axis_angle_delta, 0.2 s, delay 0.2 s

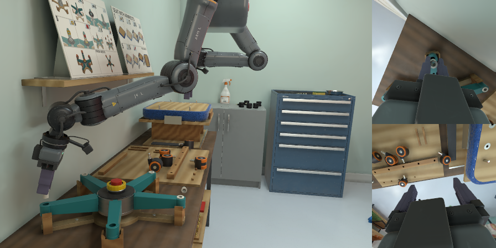R 170 -330 312, 0 0 -100, 0 -100 0, 94. L 453 508 128, 25 9 -97, 36 -93 0, 19. Base. Camera -43 1246 474, 14 -97 -19, -99 -14 3

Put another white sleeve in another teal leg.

right position: 0.0 0.0 0.0
left position: -0.1 0.0 -1.7; rotation: -0.01 0.24 -0.97 0.1; gripper: 0.0
base: 0.0 0.0 0.0
